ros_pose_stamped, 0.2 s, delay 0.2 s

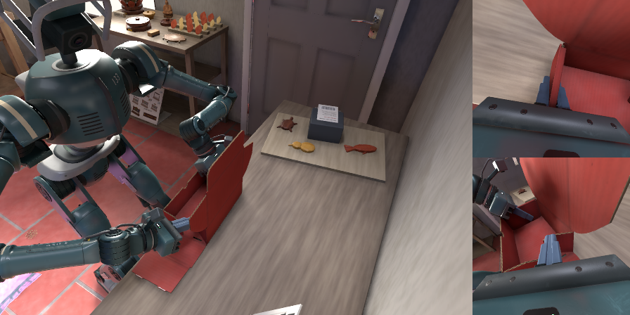R 497 -102 74, 31 88 -35, 94 -33 0, 0. L 479 102 27, 56 3 -83, 6 -100 0, 9. Base. Camera 843 -484 742, -37 65 -66, 86 51 2
right_pose: {position: {x: 0.4975, y: -0.1021, z: 0.0744}, orientation: {x: -0.671, y: -0.476, z: -0.464, w: 0.330}}
right_gripper: {position: 0.0000}
left_pose: {position: {x: 0.4791, y: 0.1025, z: 0.0271}, orientation: {x: -0.955, y: -0.027, z: -0.295, w: 0.007}}
left_gripper: {position: 0.0089}
base: {forward: 0.0000, left: 0.0000, turn_left: 0.000}

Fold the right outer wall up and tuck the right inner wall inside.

right_pose: {position: {x: 0.4817, y: -0.1461, z: 0.0997}, orientation: {x: -0.669, y: -0.477, z: -0.464, w: 0.331}}
left_pose: {position: {x: 0.4795, y: 0.1020, z: 0.0234}, orientation: {x: -0.953, y: -0.026, z: -0.302, w: 0.005}}
left_gripper: {position: 0.0000}
base: {forward: -0.0001, left: 0.0001, turn_left: 0.000}
